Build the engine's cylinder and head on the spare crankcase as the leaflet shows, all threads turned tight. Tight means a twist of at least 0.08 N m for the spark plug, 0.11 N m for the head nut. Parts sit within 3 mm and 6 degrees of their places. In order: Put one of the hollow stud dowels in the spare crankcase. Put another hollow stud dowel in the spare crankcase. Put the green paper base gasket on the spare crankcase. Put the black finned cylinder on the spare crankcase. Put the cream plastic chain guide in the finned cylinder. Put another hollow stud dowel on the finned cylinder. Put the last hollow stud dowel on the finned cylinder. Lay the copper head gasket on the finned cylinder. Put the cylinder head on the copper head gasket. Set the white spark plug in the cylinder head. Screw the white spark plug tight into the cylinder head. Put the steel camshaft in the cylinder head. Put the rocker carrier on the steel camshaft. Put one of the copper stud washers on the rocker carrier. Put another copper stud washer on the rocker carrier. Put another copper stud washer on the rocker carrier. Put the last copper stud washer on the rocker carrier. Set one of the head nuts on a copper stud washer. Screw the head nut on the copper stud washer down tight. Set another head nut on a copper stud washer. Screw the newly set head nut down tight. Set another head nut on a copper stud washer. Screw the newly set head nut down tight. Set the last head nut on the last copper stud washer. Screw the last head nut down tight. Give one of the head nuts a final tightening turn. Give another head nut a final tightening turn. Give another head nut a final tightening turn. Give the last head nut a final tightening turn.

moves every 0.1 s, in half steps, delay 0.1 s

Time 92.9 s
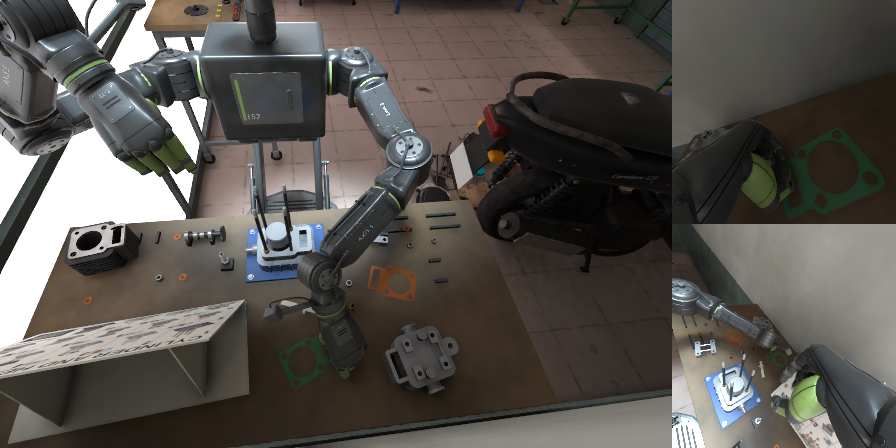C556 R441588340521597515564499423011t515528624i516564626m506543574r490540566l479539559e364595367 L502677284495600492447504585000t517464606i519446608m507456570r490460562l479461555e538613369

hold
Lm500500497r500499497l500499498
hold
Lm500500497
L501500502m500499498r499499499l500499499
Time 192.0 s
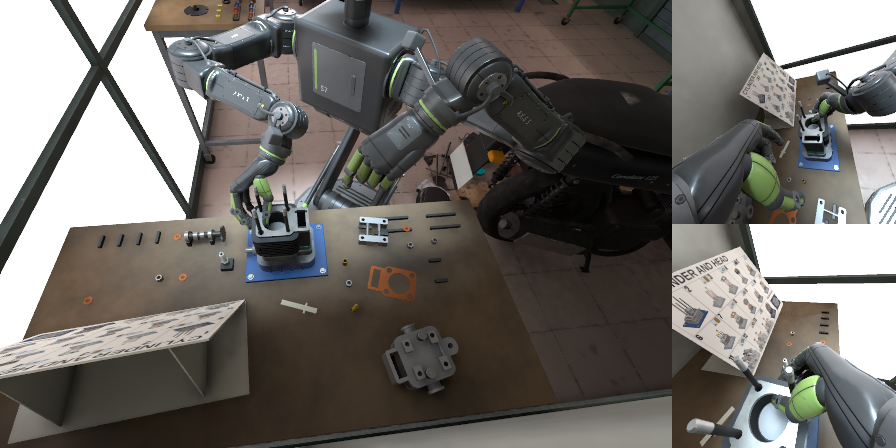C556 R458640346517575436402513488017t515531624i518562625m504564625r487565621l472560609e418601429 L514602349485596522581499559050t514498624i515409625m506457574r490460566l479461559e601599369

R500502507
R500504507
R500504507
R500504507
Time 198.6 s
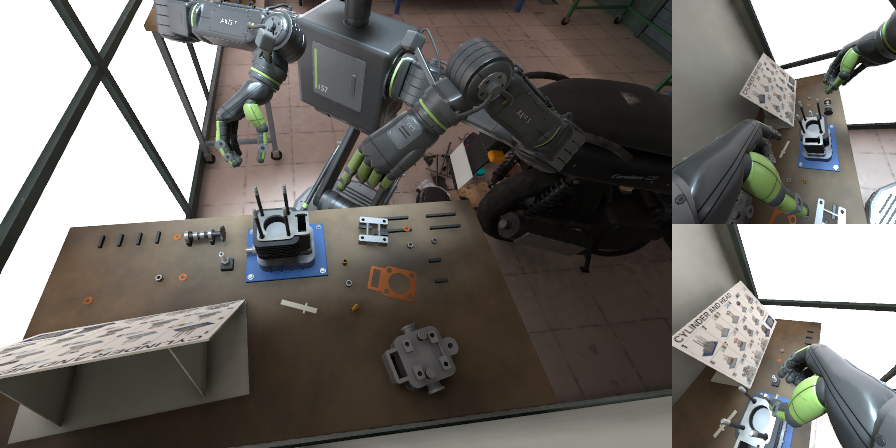C556 R458607361517575436401513489033t515523624i521571625m504571625r487572622l472573609e415580439 L514602349485596522581499559070t515511623i516395624m506457574r490460566l479461559e601599368

hold
R496498505 L498500501t500498500i500501500
R488496514501494502500 L492514493500496500500t500484501i500511502
R478496524502486503500 L486530481499490498500t500483499i500512502
R466494538503478508500 L476550468497484500500t500485495i500515496
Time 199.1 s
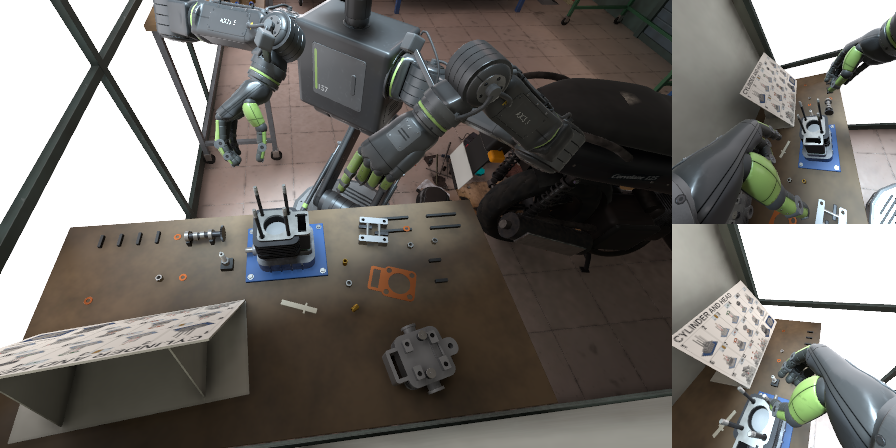C556 R457606362518575437402512487033t515523624i521571625m504571625r487572622l472573609e413580440 L514604348485596522580499560065t515507624i515398625m506457574r490460566l479461559e601599368

R454494549506474511500 L469566458497480500500t500488488i500511492
R449492556507470510500 L467576450497478500500t500489485i500512484
R447492557507468510500e443510577 L466580448496476501500t501489488i501511486
R447492557508468511500 L466582445494474499500t501488493i501510491
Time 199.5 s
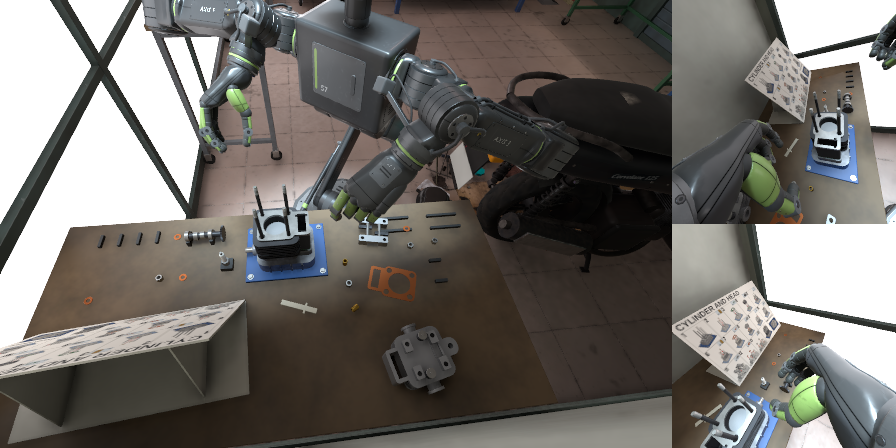C556 R448605372524579444405507469033t515523624i521571625m504571625r487572622l472573609e402583452 L508618339483597518571500570035t516487613i515417617m506457574r490460566l479461559e600602367

R449490558507468512500 L466580445494476499500i501510497
R449492558508468511500 L465580446497476500500i502511499
R446492558507468510500 L465582446497474500500t501494500i501505500
R447492557507468510500 L465582446494474499500t500498500i500500499e464518479
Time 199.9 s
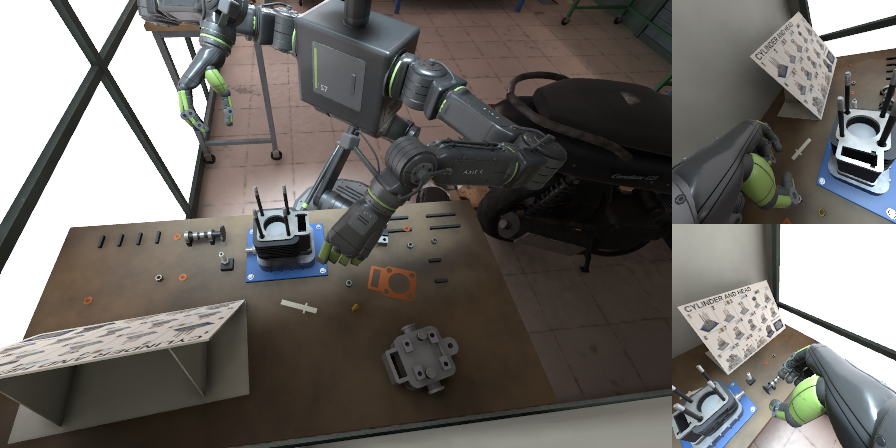C556 R438604385529584455415501447033t515523624i521571625m504571625r487572622l472573609e392586470 L500636327481597513557501582017t517476606i517431608m506457574r490460566l479461559e595606363

R449492558508466511500 L466582448494476499500t500503499i500502499m500500499r500500499l500500499e459514478
R449492558507466512500 L470578450496476501500t500501500i500503500m499500500r500500499l500500501
R449492556507468512500 L473574458496478501500t500498500m499500500r500499500
R450494557508468511500 L480566467497482500500m500500501r500500501l500500501
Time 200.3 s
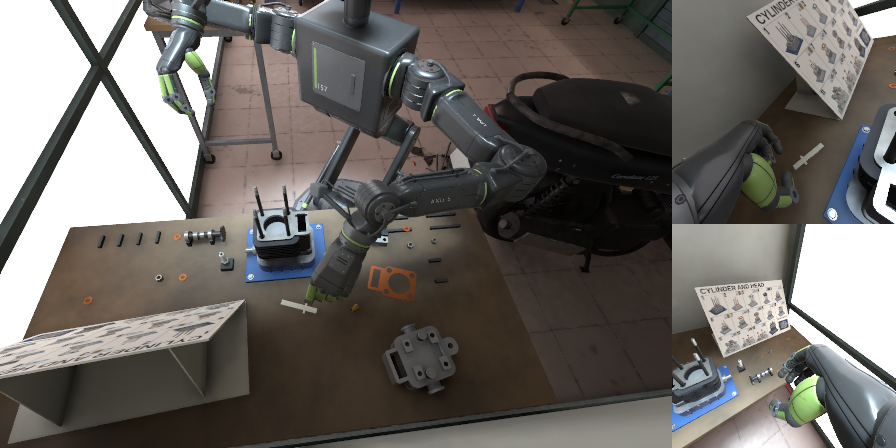C556 R426603397532589467430498428033t515523624i521571625m504571625r487572622l472573609e387592488 L493654315479598507542503591015t517475606i517434607m506457574r490460566l479461559e586610359

R450492557508468511500 L487554480497486500500t500499500i500502500r500500501
R449492558508466511500 L496540491t501498499i501504499m501500498r500500498l500500498
R450492557508466511500 L499524498t501500500i500501500m500499500r500500499l500500499
R454492555506468511500 L501512502t501499500i500499500
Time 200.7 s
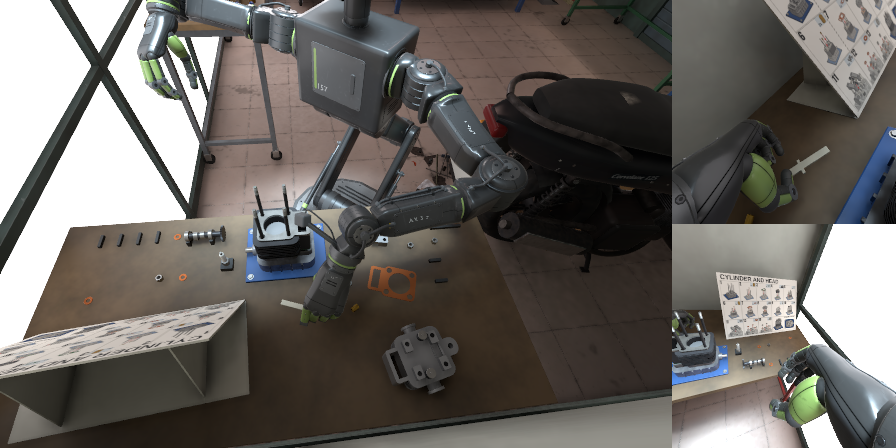C556 R415602410531593479450498414033t515523624i521571625m504571625r487572622l472573609e386597502 L489667310479598503533504594011t517472606i518436608m506457574r490460566l478461560e580615356

R457492550506472511500 L501502502m500500501r500500501l501500501
R464494542506476508500e506502531
R472496533505480506500
R481496524504486505500
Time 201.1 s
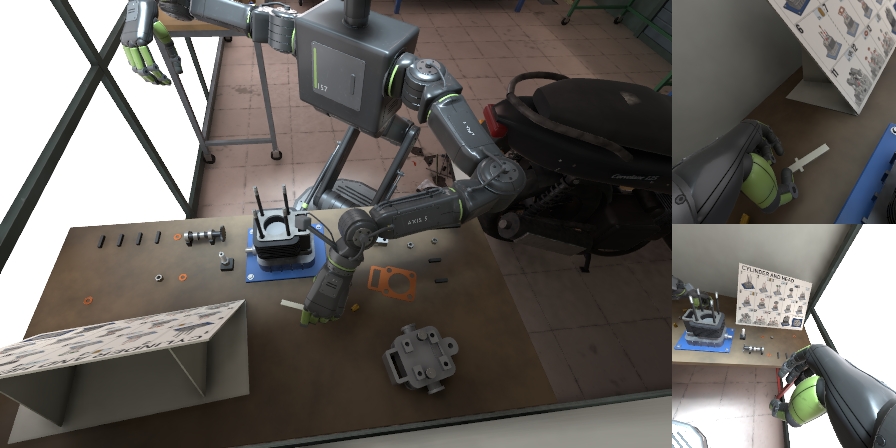C556 R406601421527596490469498405033t515523624i521571625m504571625r487572622l472573609e387600510 L489669310479598503533504594010t518471606i518435608m506457574r490460566l479461560e580616356

R489496516502490503500
R495496506
R500498503
hold
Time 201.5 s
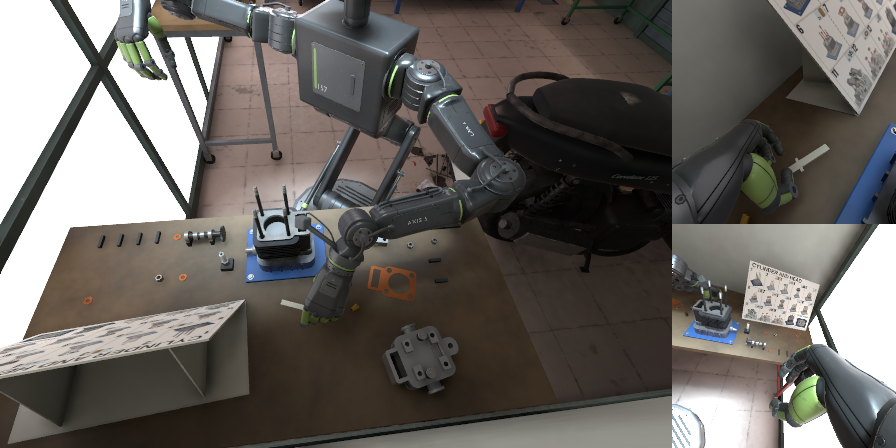C556 R403600425526596493477499403033t515523624i521571625m504571625r487572622l472573609e387600512 L489669310479598503533504594010t518471606i518435608m506457574r490460566l479461560e580616356

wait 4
R503498500
R504498499
hold
hold
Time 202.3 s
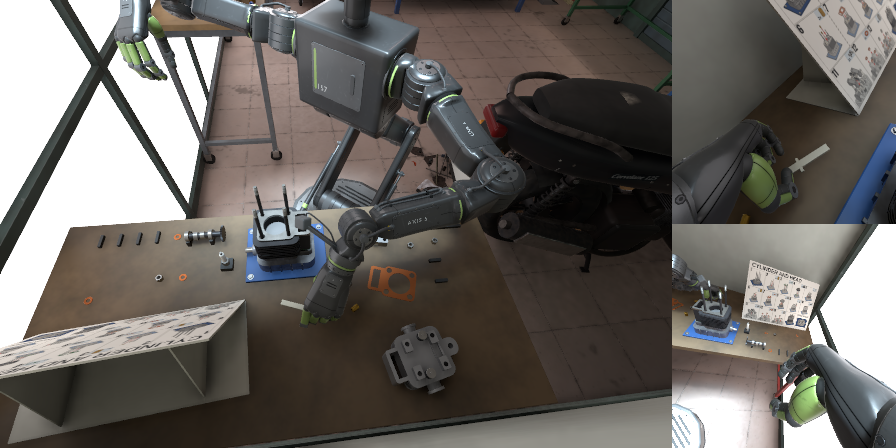C556 R403601425526596493476499403033t515523624i521571625m504571625r487572622l472573609e387600512 L489669310479598503533504594010t518471606i518435608m506457574r490460566l479461560e580616356

hold
L501500502
L504504502
L504506502498500501500
L504508502
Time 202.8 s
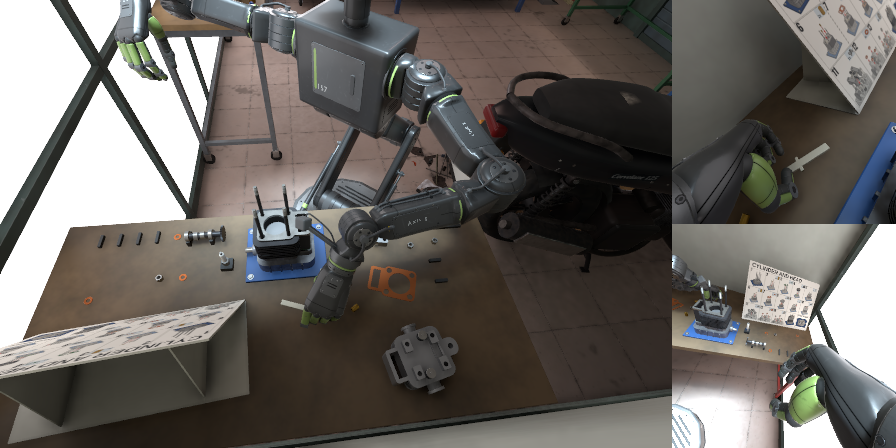C556 R403601424526596493476499403033t515523624i521571625m504571625r487572622l472573609e387600512 L490669310479598503533504594010t518471606i518435608m506457574r490460566l479461560e580616357

L504508502497502500500
L504508502
L501508502
L501508502
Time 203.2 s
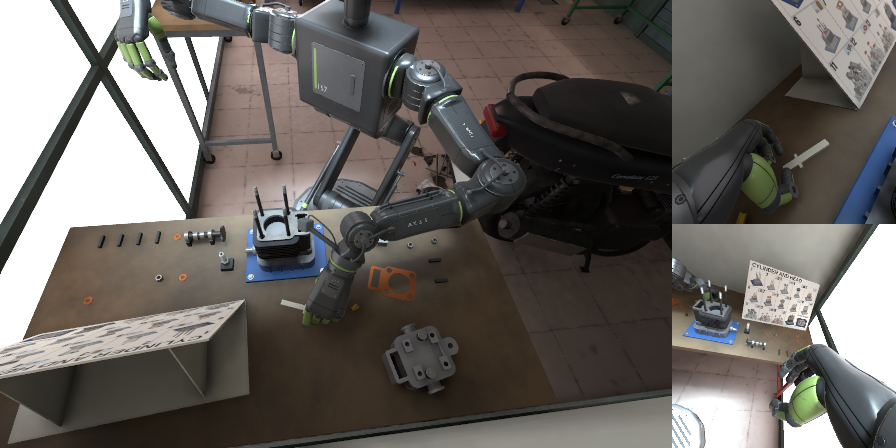C556 R403601424526596493476499403033t515523624i521571625m504571625r487572622l472573609e387600512 L490672310479598502533506594010t518471606i518435608m506457574r490460566l479461560e581617357

L501508502
L503508500
L503508500
L501508502
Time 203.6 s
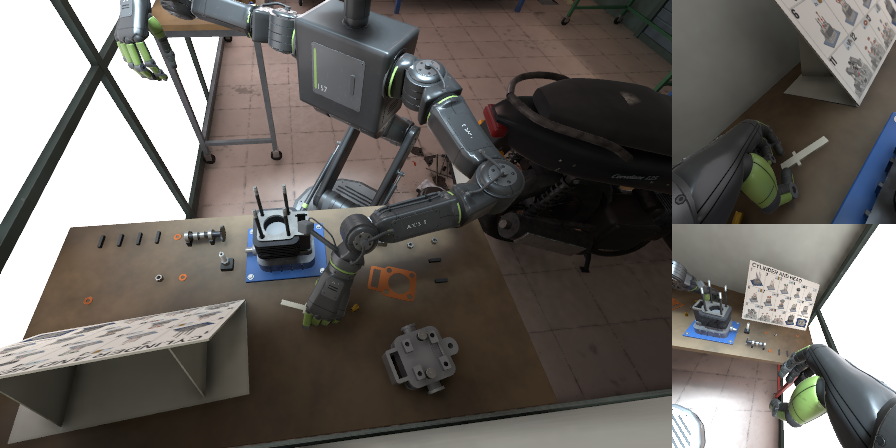C556 R403601424526596493476499403033t515523624i521571625m504571625r487572622l472573609e387600512 L490674310479598502533506594010t518471606i518435608m506457574r490460566l479461560e581618357

L501508502e500498500
L501508502e500498500
L500506500e500500500
R501498502 L501506502
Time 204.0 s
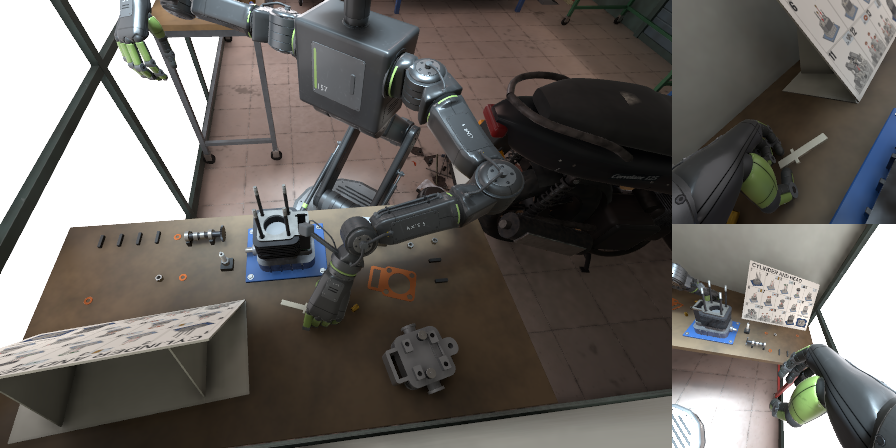C556 R403601424526596493476499403033t515523624i521571625m504571625r487572622l472573609e387600512 L490676310479598502533506594010t518471606i518435608m506457574r490460566l479461560e581618357

L501498502t499500501
hold
Lt499501501
hold
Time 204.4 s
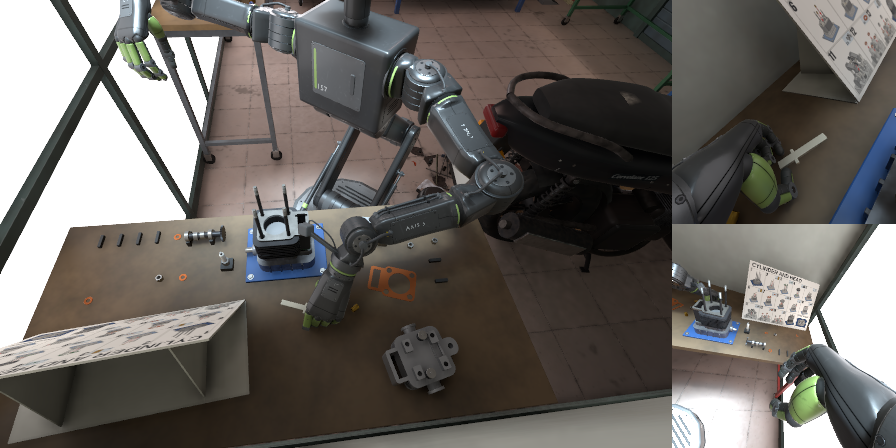C556 R403601424526596493476499403033t515523624i521571625m504571625r487572622l472573609e387600511 L490676310479598502533505594010t517471606i518435608m506457574r490460566l479461560e581618357

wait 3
L501500502
Lt500495500i500505500
hold
hold
Li501505500
L502500499t500499500i501505500
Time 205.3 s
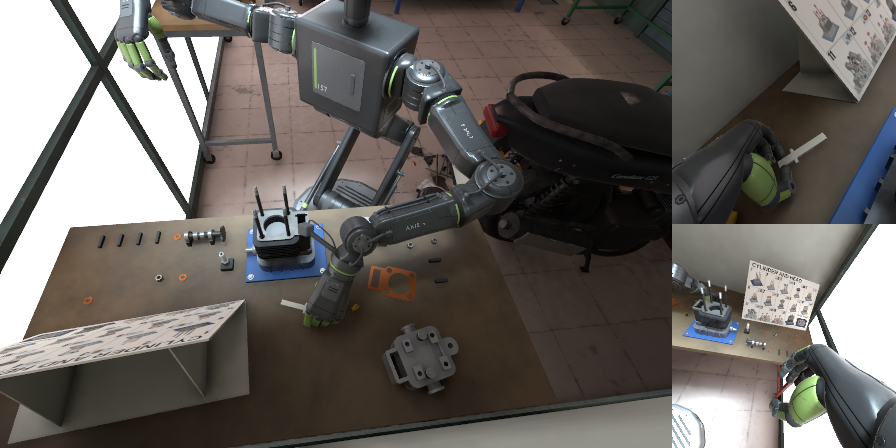C556 R403601424526596493476499403033t515523624i521571625m504571625r487572622l472573609e387600511 L490676310479598502533505594003t518466606i518440608m507457574r490460566l479461560e581618357

Lt500499500i501505500
Lt500501499i500501499
L501502502t500498499i500502498m500500498r500500498l500500498
Lt500497498i500503498m500500497r500500497
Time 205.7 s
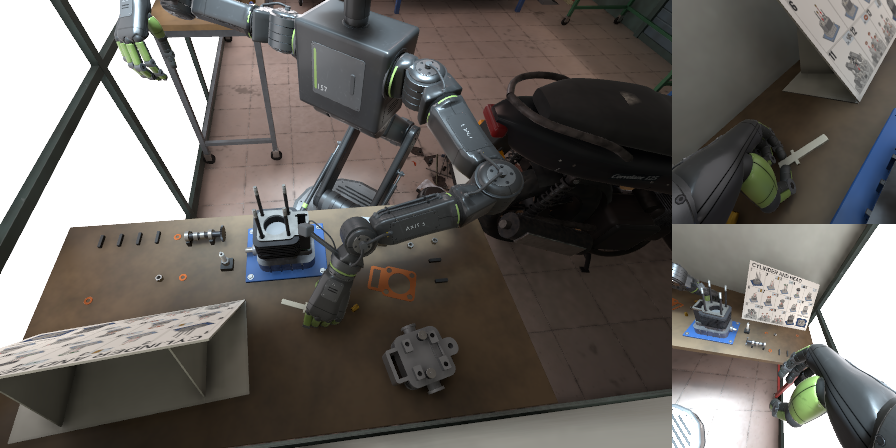C556 R403601424526596493476499403033t515523624i521571625m504571625r487572622l472573609e387600511 L490676310479598502533506594002t518467606i519443608m507457574r490460566l479461560e581618357

Lm500500497l501500497
Lt500496499i501504499m500500497r500500497
L500502500i501505498m500500497r500500497l501499497
Lm500500497
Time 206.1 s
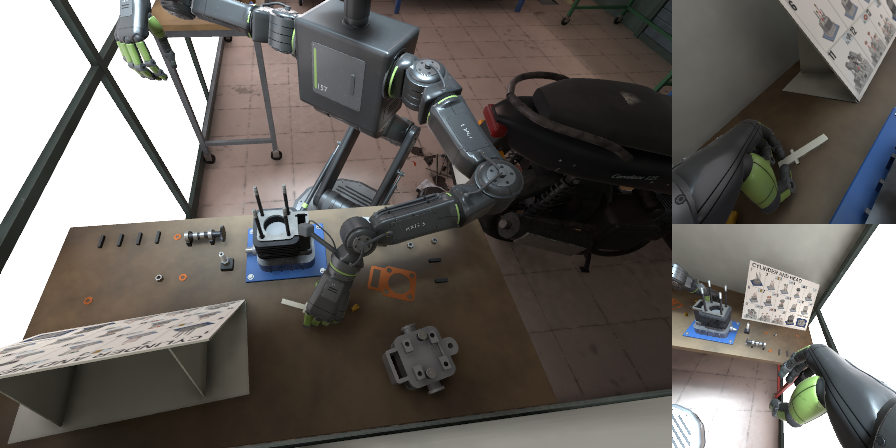C556 R403601425526596493476499403033t515523624i521571625m504571625r487572622l472573609e387600511 L490676310479598502533506594001t518466606i519443608m507457570r490460562l479461557e581618357

Lm500500497r500500497l500500498
Lm500500497l500500498
Lm500500497r500499497l500500498
hold
Lm500499498r500499498l500499498
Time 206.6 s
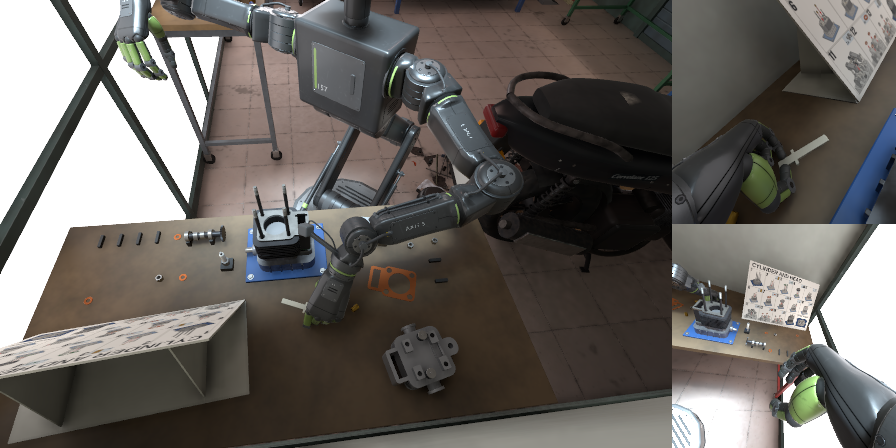C556 R403601425526596493476499403033t515523624i521571625m504571625r487572622l472573609e387600511 L490676310479598502533506594001t518466606i519443608m507457565r490460558l479460553e581618357

hold
L502496499500498500500
L502490499498496501500m500499499r499499499l500499499
L501488494500488503500
L504490489500478503500
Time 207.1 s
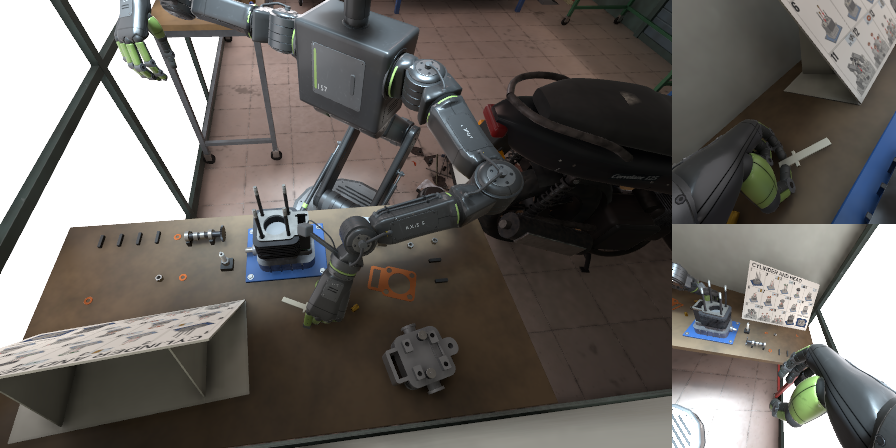C556 R403601424526596493476499403033t515523624i521571625m504571625r487572622l472573609e387600512 L490675310479598501531506595002t518466606i519443608m507455563r490459557l478459551e581618357

L505494484500472500500i500503498r500498499
L504496482500468500500t500498499i500502499m500501501r500499501l500500501
L504496482500466500500m500501502r500500502l501501502
L506498481500466500500m500501503r500501503l501501503
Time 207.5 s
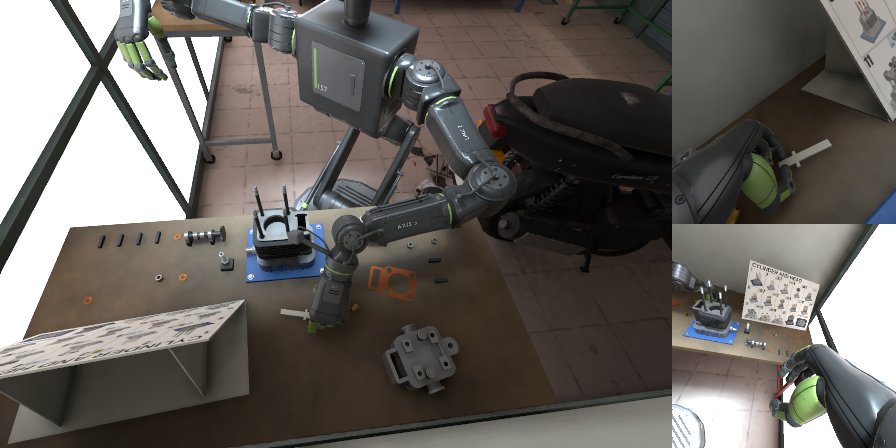C556 R403601424526596493476499403033t515523624i521571625m504571625r487572622l472573609e387600511 L491674306479598496509506599002t518466606i518443608m507455564r490457557l478458551e577619356

L506498481500466500500m500500503
L504498482500466500500
L504496482499468498500e467496492
L506498481499470498500
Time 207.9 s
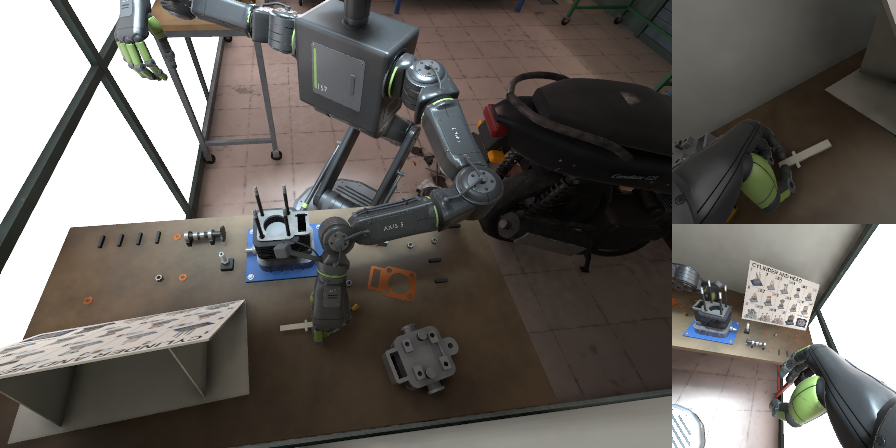C556 R403601424526596493476499403033t515523624i521571625m504571625r487572622l472573609e387600512 L492674301480598491484505599002t518466606i518443608m507456567r490458559l479459554e571620354

L504498485500472500500m500500501r500501501l500500501
L504502489500478500500
L504504492500486500500
L502508496500492500500
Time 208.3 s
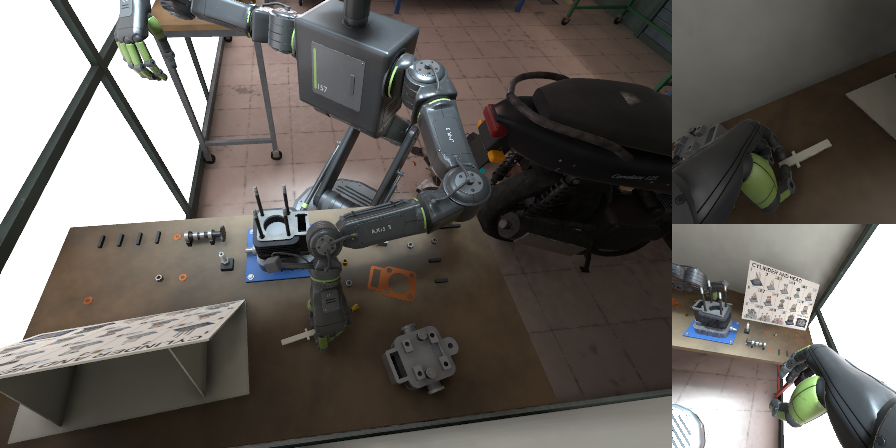C556 R403601424526596493476499403033t515523624i521571625m504571625r487572622l472573609e387600512 L492675298483598488466506594002t517466606i518443608m507456567r490459560l478459555e565620353

L502506499
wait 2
Lt500499499i500501499
Lt500499500i500501500
Lt500502500i500498500
Lt500505501i499496500
Lt500508501i499491500m500500501r500500501l500500501
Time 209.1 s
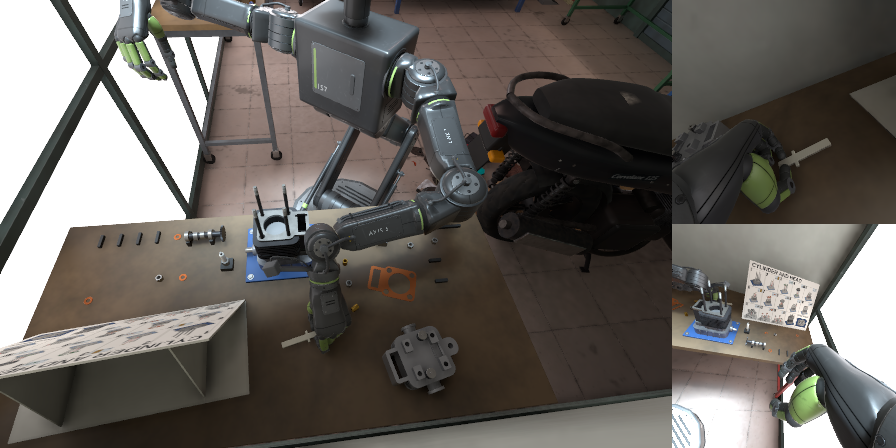C556 R403601425526596493476499403033t515523624i521571625m504571625r487572622l472573609e387600512 L492676297483598487464506593002t518466606i518442608m507456568r490459560l478459555e563621353

Lt500508502m500501503r500500502l500501502
Lt499507501i499496500m500501505r500501503l501502503
Lt499505501i500499500m500500505r500501503l501501503
Lr500501503
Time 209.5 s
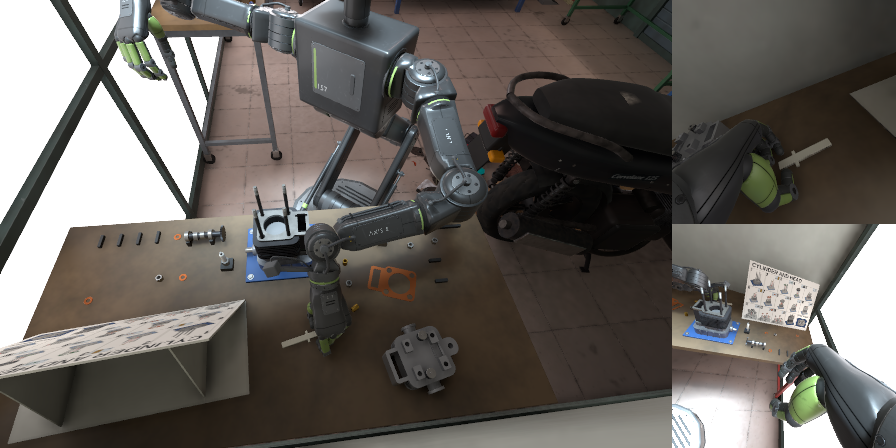C556 R403601425526596493476499403033t515523624i521571625m504571625r487572622l472573609e387600512 L492676297483598488464506593013t518473606i517434608m507457571r490459562l478461557e563621353

Lr500500502l500500502
Lr500500502
hold
L501494502
L501482502t500501501
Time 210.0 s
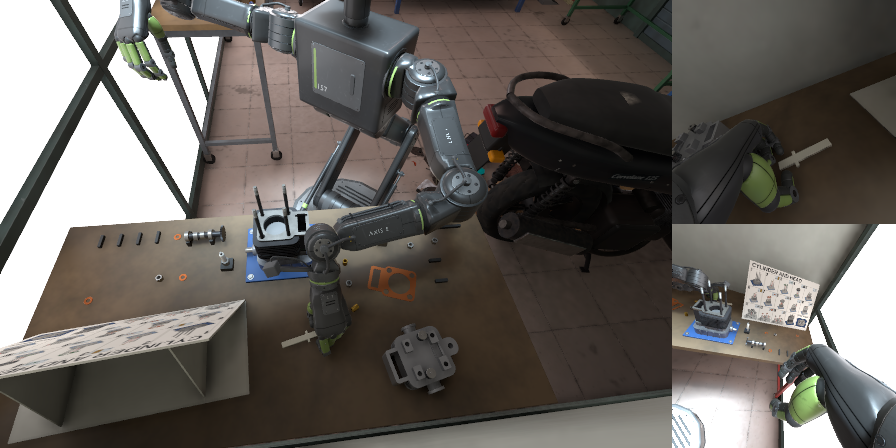C556 R403601425526596493476499403033t515523624i521571625m504571625r487572622l472573609e387600512 L492676297483598488464506593015t517475606i517434608m507456574r490460566l478461560e563621353

L501468502t500499501
L501460502t500496500
L501466502
L503482500
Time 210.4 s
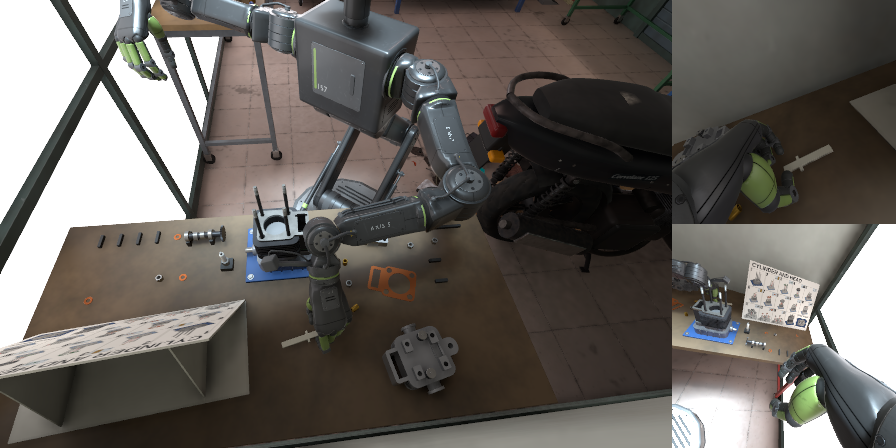C556 R403601425526596493476499403033t515523624i521571625m504571625r487572622l472573609e387600512 L492670297483598488464506593014t517473607i517434608m507456574r490460566l478461560e564619353

L503494500
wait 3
Rt500499500i500501500
Rt500493502i499509502m501492495r500495498l501499500
Rt500481502i497521502m501479480r501479487l503487496
Rt500471500i495529499m502474461r502471470l506472483
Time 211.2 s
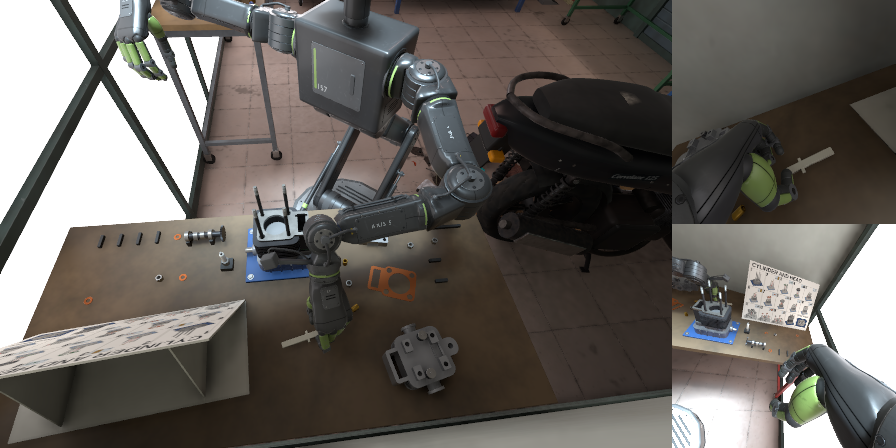C556 R403601425526596493476499403035t515521625i521573626m504569624r487571621l472573609e387600512 L492668297483598487464506593012t517472607i517434608m507456574r490460566l478461560e564618353

Rt501473497i495525496m502482460r503474456l506469465
Rm501495472r502489460l504479459
Rm500500488r501497479l500494471
Rt500497499m500500495l500500485
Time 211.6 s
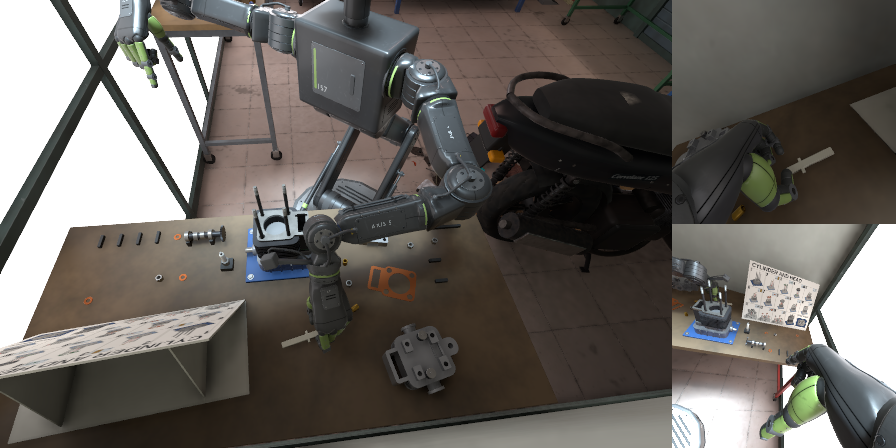C556 R403601425526596493476499403068t515491624i516604624m506543580r490539577l479539576e387600512 L492668297483598487464506593012t517472607i517434608m507456574r490460566l478461560e564618353

Rr500500498
Rr500501496l501500497
hold
hold
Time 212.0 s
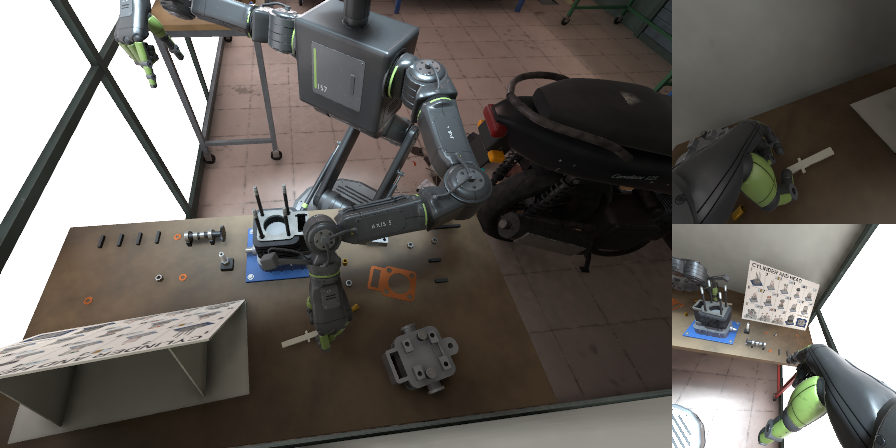C556 R403601424526596493476499403071t515488623i515605624m506543575r490539568l479539561e387600512 L492668297483598487464506593012t517472607i517434608m507456574r490460566l478461560e564618353

hold
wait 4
L506486511500508500500
L510474520500516500500
L516458531501522502500e545474506
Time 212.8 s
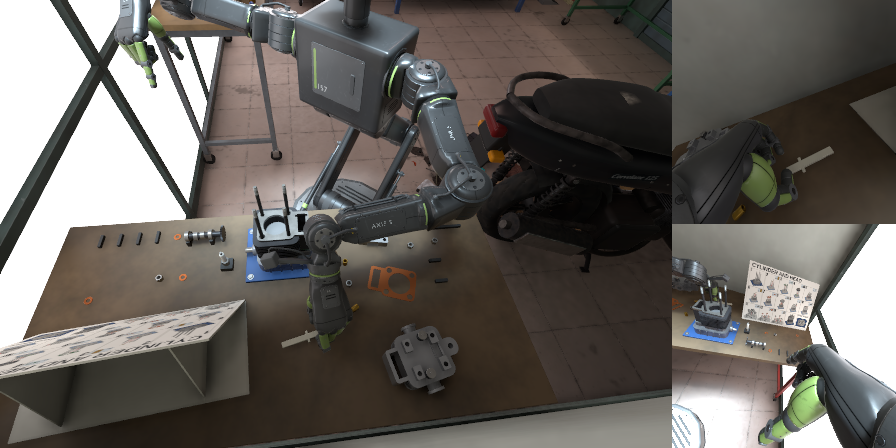C556 R403601424526596493476499403071t515488623i515605624m506543575r490540566l479539560e387600512 L493668298483598488466506594012t517472607i517434608m507456574r490460566l478461560e565618353

L520448540503528500500e556472511
L522440546503532500500
L522438549503534500500
L522438549503536500500
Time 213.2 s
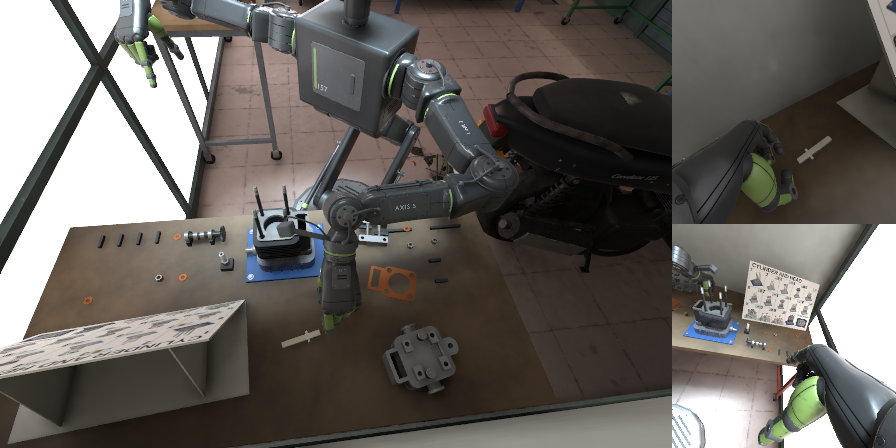C556 R403600425526596493476499403071t515488623i515605624m506543575r490540566l479539560e387600512 L496657306481598493485505599012t517472607i517434608m507456574r490460566l478461560e576613355

L523438548501536502500
L523438548503534500500
L522438549503534500500
L522436549503536500500
